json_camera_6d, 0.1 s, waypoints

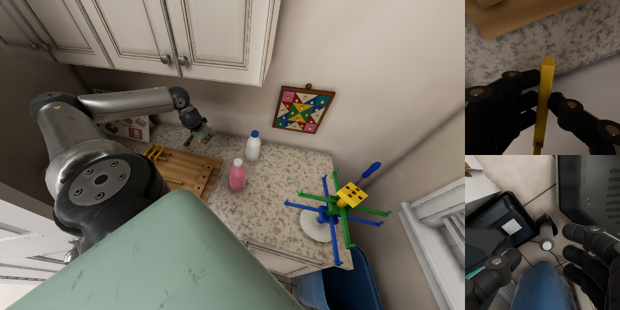R 240 962 620, -1 68 74, -71 -52 47, 40, tips 0 -30 145, 23 28 146, 0 28 146, -23 28 146. L -147 -97 793, 3 18 98, -79 -60 13, 6, tips 0 13 144, 23 -10 147, 0 -10 146, -23 -11 146. Base. Head 45 48. Camera 1662, 0 -67 -74
{"right": {"position": [0.240, 0.962, 0.620], "rotation": [-0.702, 0.521, -0.485, -0.712, -0.520, 0.472], "gripper": 0.040, "thumb": [0.000, -0.030, 0.145], "index": [0.023, 0.028, 0.146], "middle": [0.000, 0.028, 0.146], "ring": [-0.023, 0.028, 0.146]}, "left": {"position": [-0.147, -0.097, 0.793], "rotation": [-0.609, 0.784, -0.123, -0.793, -0.596, 0.129], "gripper": 0.006, "thumb": [0.000, 0.013, 0.144], "index": [0.023, -0.010, 0.147], "middle": [0.000, -0.010, 0.146], "ring": [-0.023, -0.011, 0.146]}, "base": [0.000, 0.000, 0.000], "head": [0.780, 0.838]}

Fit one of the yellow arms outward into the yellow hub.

{"right": {"position": [0.240, 0.962, 0.620], "rotation": [-0.702, 0.519, -0.488, -0.712, -0.519, 0.473], "gripper": 0.040, "thumb": [0.000, -0.030, 0.145], "index": [0.023, 0.028, 0.146], "middle": [0.000, 0.028, 0.146], "ring": [-0.023, 0.028, 0.146]}, "left": {"position": [-0.118, -0.098, 0.780], "rotation": [-0.638, 0.764, -0.101, -0.768, -0.621, 0.159], "gripper": 0.000, "thumb": [0.000, -0.011, 0.131], "index": [0.023, 0.004, 0.141], "middle": [0.000, 0.003, 0.141], "ring": [-0.023, 0.003, 0.141]}, "base": [0.000, 0.000, 0.000], "head": [0.778, 0.838]}
